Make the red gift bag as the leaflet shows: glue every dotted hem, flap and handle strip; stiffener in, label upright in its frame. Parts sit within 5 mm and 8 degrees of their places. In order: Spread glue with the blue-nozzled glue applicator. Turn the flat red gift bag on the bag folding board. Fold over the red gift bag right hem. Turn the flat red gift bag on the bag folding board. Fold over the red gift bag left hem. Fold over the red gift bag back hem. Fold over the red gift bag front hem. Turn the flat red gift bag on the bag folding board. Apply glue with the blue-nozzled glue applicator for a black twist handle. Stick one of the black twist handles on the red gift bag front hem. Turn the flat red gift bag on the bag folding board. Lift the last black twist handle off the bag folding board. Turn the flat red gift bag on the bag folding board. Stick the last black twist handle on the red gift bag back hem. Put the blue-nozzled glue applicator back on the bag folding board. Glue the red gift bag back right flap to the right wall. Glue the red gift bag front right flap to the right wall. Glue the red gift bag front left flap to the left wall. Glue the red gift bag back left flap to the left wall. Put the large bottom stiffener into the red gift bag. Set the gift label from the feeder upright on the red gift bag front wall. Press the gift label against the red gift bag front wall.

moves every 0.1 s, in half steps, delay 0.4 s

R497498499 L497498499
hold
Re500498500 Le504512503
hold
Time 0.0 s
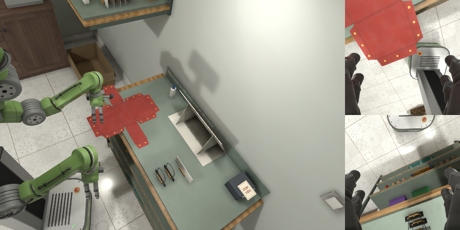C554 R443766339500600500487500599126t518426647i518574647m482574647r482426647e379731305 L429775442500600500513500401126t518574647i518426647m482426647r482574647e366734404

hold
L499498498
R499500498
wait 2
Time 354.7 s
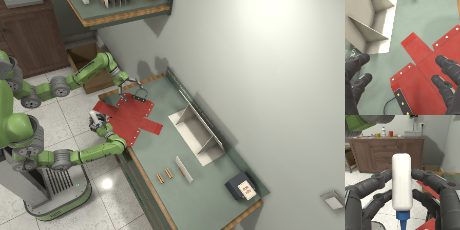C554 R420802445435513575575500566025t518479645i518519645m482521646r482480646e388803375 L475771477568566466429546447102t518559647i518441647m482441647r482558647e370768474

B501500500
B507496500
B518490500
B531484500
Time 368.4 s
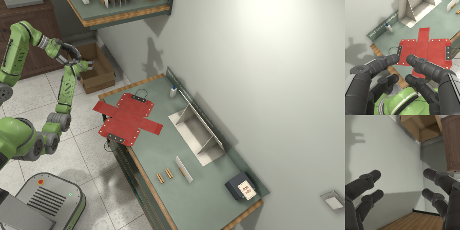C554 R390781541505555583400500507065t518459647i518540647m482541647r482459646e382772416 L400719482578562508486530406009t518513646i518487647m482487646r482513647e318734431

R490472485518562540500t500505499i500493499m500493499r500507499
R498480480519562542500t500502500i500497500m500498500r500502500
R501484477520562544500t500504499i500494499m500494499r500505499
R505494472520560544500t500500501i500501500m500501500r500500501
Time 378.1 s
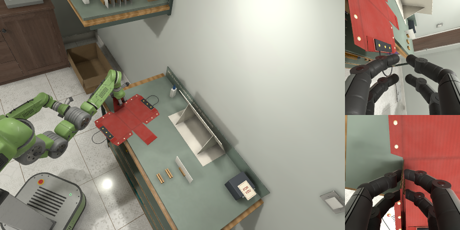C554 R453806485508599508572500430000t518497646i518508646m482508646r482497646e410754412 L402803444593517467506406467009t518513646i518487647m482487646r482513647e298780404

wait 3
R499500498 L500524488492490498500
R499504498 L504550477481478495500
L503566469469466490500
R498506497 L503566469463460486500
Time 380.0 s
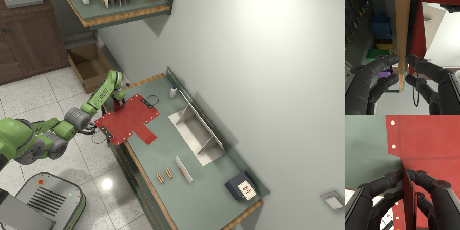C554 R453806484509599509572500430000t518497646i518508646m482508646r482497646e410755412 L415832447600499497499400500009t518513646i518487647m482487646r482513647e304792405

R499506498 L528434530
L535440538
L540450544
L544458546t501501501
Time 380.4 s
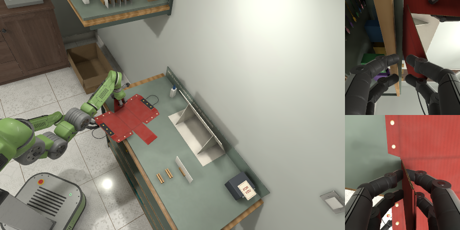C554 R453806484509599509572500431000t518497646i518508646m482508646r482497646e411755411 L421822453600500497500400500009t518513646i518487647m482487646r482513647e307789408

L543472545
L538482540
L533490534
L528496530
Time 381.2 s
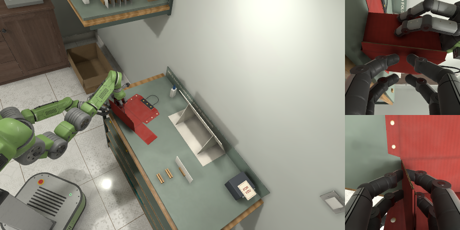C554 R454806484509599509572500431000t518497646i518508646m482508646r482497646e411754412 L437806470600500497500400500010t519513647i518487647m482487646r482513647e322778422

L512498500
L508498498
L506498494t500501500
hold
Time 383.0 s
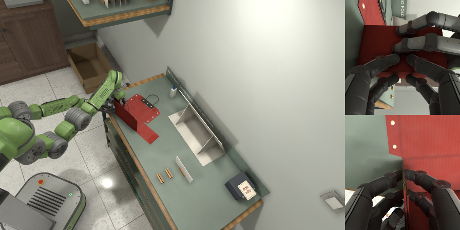C554 R454806484509599508572499431000t518497646i518508646m482509646r482498646e410754412 L444805474600500497500400500010t519513646i518488646m482487646r482513647e329774428

L500498496
Lt500500501
Li500498501
Lm500499500
Li500498501
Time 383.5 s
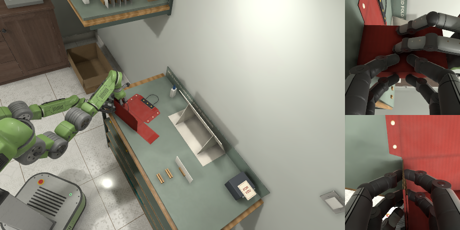C554 R454806484508599509572500431000t518497646i518508646m482509646r482498646e411754412 L444806474600500497500400500010t519513647i518487646m482488647r482513647e329774428

hold
hold
hold
Lt499501500
hold
hold
Lm500499500
Ri500469481m500468479r500524485 Lt499501500
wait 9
Li500497501
hold
hold
Lt499500500
Lt499500500
Lt499500500
Lt500501500
Lt500501500
Lm500499501
Lt500500501
hold
Rt500520488m500467478r500523486
Li500498501
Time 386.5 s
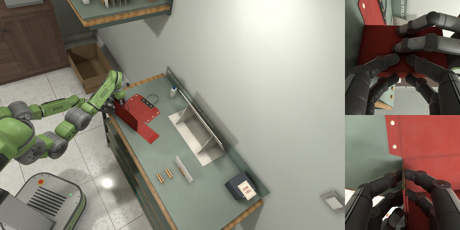C554 R454806484508599509572500431000t518497646i518508646m482509646r482498646e411754412 L444806474600500497500400500010t518513646i518487647m482487647r482513647e329774428

hold
hold
Lt500501500m500499500
hold
hold
hold
Li500498501
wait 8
Lm500498500
hold
hold
Lm500500501
Lm500501500
hold
Li500498501m500501500
hold
Rt501520488m500467477r500522487
Lm500501500
hold
L500496496m500502500
hold
hold
Lt500499500
hold
Lm500501499
hold
Li500497501
hold
Lm500499501
hold
Lt499500500
hold
Lt499501500m500499500
Li500498501
hold
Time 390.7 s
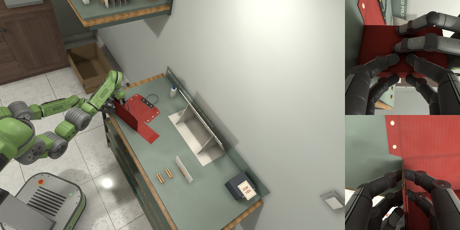C554 R454806484508599509573500431000t519497646i518508646m482509646r482498646e411754412 L444805474600500497500400500010t518513646i518487647m482487647r482513647e329774428

hold
Lt500501500
hold
hold
hold
Lt500501501
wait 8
Rt500520488m500466476r500521488
hold
hold
hold
hold
Lm500499501
hold
hold
Li500499501
Lt500502501
hold
hold
Lm500498500
hold
hold
hold
hold
hold
Li500498500
hold
Lt500501500
Li500498501
Lm500500501
hold
hold
hold
Lm500501500
hold
hold
hold
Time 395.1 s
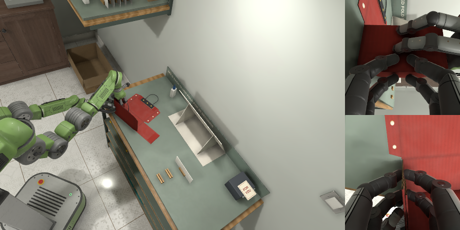C554 R454806484508599509573500431000t518496646i518507646m482509646r482498646e411754412 L444805474600500497500400500010t519513647i518487647m482487646r482513647e329774428

hold
Lt500500501m500500499
hold
hold
hold
hold
Lt499501500
Lm500500501
Rr500521489
hold
hold
hold
Li500499501
hold
hold
hold
Lm500499500
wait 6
Li500498500
hold
hold
Lm500499501
hold
Lt500501500
Li500499501
hold
Li500500501
Lt499500500
hold
hold
Lm500498500
hold
hold
hold
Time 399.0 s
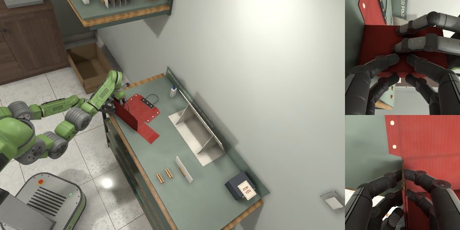C554 R454806484508599509573500431000t518496646i518507646m482509646r482498646e411754412 L444806474600500497500400500011t518513646i518487647m482487646r482513647e329774428

hold
hold
hold
Lt500499500m500499501
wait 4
Rt500520488i501470481m501465475r501521488
Li500500499m500499500
Lt501500500m500499500
Lm500500501
Lm500500501
Li500500501
Lt499501501
Lm500499500
hold
Li500499501
hold
hold
Lm500500499
Lt499501500
hold
hold
hold
Lm500500501
Li500498501
hold
hold
Lt499502501
hold
hold
hold
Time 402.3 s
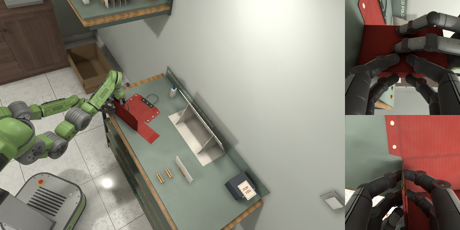C554 R454806484508599508573500431000t518496646i518507646m482509646r482498646e411754412 L444806474600500497500400500010t518513647i518487647m482487647r482513647e329774428

hold
hold
hold
hold
Li500497501
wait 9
L495496496
Re501514506 L488496495e501498502
L477494496e485504494
L467492498t500502500e474514489
Ri501470482r501523487 L456490499t501500500i500501500
L452486499t501499499i500502499
L467490498
Lt500499500
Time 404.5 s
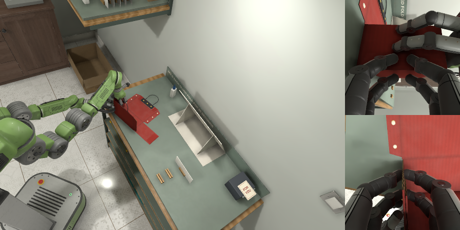C554 R453806484508599509572500431000t518496646i518507646m482508645r482497646e411756412 L442805474600500497500400500013t518514647i518485647m482487647r482513647e327775427

hold
hold
Rt500511495i500484493m500482490r500513495
Rt501500500i500499500m500499500r500501500
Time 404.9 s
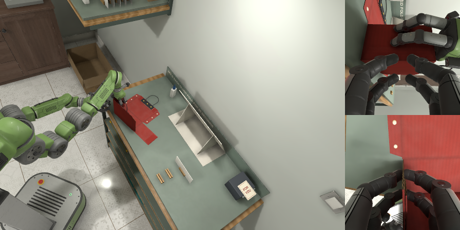C554 R453806484508599509572500431000t518496646i518507646m482508645r482497646e411756412 L434803474600500497500400500011t519514646i518486647m482487647r482513647e320778423

Rt500499500i500501500m500501500r500499500
Rt500499499i500501499m500501499r500499499 L497498499
Rt500498499i500501499m500501499r500498499
Rt500498500i500502500m500502500r500498500
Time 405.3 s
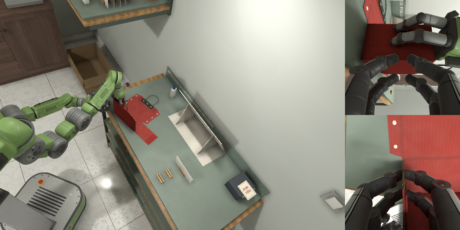C554 R453806484508599509572500431000t518496646i518508646m482508645r482496647e411756412 L434803474600500497500400500011t518513647i518487647m482487647r482513647e320778423

Rt500489500i500509500m500509500r500488500
Rt500488500i500511500m500511501r500487500
Rt500491500i500507500m500508501
Ri500502501m500502501
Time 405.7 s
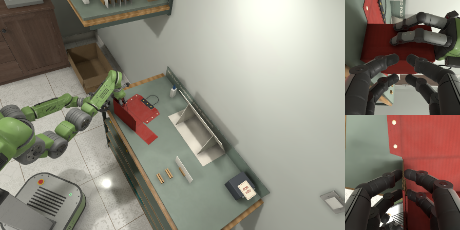C554 R453806484508599509572500431000t518494646i518510646m482511645r482494646e411756412 L434803474600500497500400500011t518513647i518487647m482487647r482513647e320778423

Rm500499500
hold
Rm500499500
R495498498
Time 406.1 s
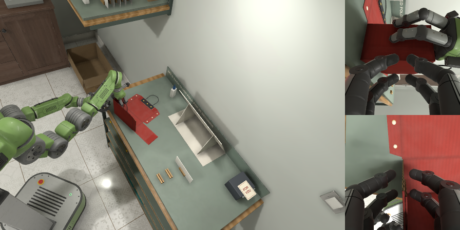C554 R453806484508599509572500431021t518482646i518519646m482520646r482483646e411756412 L434803474600500497500400500011t518513647i518487647m482487647r482513647e320778423

R494498497497500502500
R492498493492498507500
R490498490486496512500
R487498484482494517500
R486498483480494518500
R489498483484496516500
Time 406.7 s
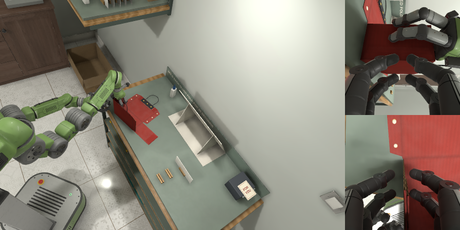C554 R453806484507599508572500431022t518481646i518519647m482519646r482481646e411755412 L434803474600500497500400500011t518513647i518487647m482487647r482513647e320778423

R493496488490498510500
hold
hold
R496496497
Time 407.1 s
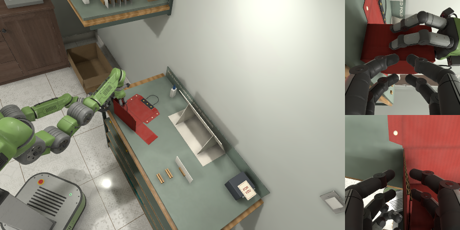C554 R450806481496600496575500434021t518481646i518519647m482519646r482481646e414747417 L434803474600500497500400500011t518513647i518487647m482487647r482513647e320778423

hold
Rt500504500i500494500m500495500r500505500 L485500506507500501500
R498498497 L461502517518500504500
Rt500504500i500494499m500495500 L444504527533500507500
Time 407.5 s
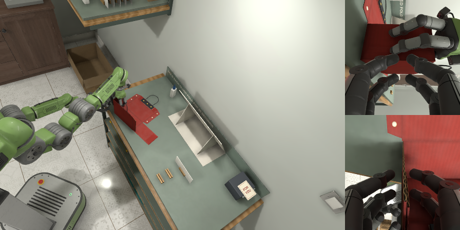C554 R450806480492599491575500434021t518481646i518519647m482519646r482481646e416743418 L434803474600500497500400500011t518513647i518487647m482487647r482513647e320778423

Rt500504500i500494499m500495500r500505500 L437504530548500508500
Rt500504500i500495500m500495500r500505500 L440504531553502509500
Rt500504500i500495500m500495500r500505500 L443502529551502510500
Rt500504500i500495500m500495500r500505500 L448502526541502507500
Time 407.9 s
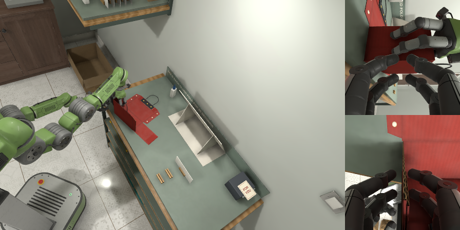C554 R450806480492599491575500434015t518484646i518515647m482516647r482484646e416743418 L431804476600502497501400494011t518513647i518487647m482487647r482513647e318778423

Rt500504500i500495500m500495500r500505500 L454504521528502505500
Rt500504500i500500499m500495500r500500499 L468502516517502502500
Rt500504500i500500499r500500499 L483500507
Rt500507496i500487494m500488494r500513494
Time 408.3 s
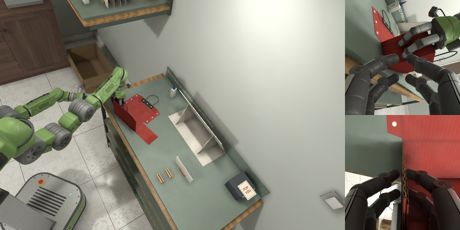C554 R450806480492599491575500434004t518489646i518509647m482510647r482489647e416744418 L418805483600509498508410458011t518513647i518487647m482487647r482513647e311780423

Rt500514492i500475487m500477487r500525488
R495498496500494500500t500519488i500466479m500470480r500534480
R490498494500486500500i500469481r500532481
R484498493500476500500
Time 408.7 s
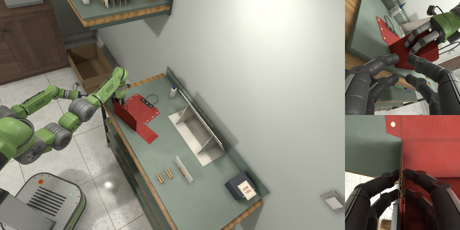C554 R450806480492599491575500434000t518493647i518508647m482507647r482490647e416743418 L412806486599512499509417445011t518513647i518487647m482487647r482513647e309781424

R481498490500468500500
R480496488500462500500e484520493
R480498484500458500500e483524491
R482498480500456500500e484524488
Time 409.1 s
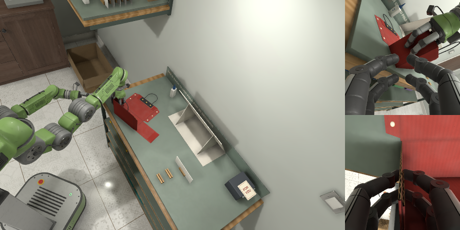C554 R449806480492599491578500438000t518494645i518505646m482505646r482492646e415744418 L412806487599512499509417446011t518513647i518487647m482487647r482513647e309781424

R487498477500456500500e486522487
R491498475500456500500e488522486
R493498474500456500500e489522483
R496498472498456501500e490522483
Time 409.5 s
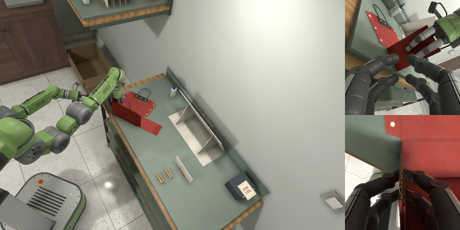C554 R445806477495599489592500461000t518494645i518505646m482505646r482492646e412748416 L412806486599512499509416446011t518513647i518487647m482487647r482513647e308782424

R498498471498456501500 Le502492503
R502498471500458500500
R505498472500458500500
R506500474498456501500e495506482 Le502502503
